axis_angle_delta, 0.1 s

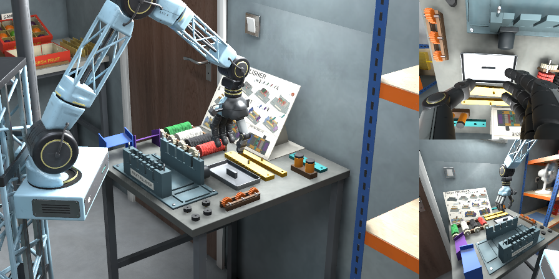R 582 362 131, 0 -1 -100, -65 76 0, 59, tips 0 -42 176, 30 40 178, 0 40 178, -30 40 178. Base. Camera 663 -1840 1104, -7 91 -40, 100 7 0

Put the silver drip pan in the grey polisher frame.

position: 0.0 0.0 -2.1; gripper: 6.0; thumb: 0.0 0.0 0.0; index: 0.0 0.0 0.0; middle: 0.0 0.0 0.0; ring: 0.0 0.0 0.0
base: 0.0 0.0 0.0
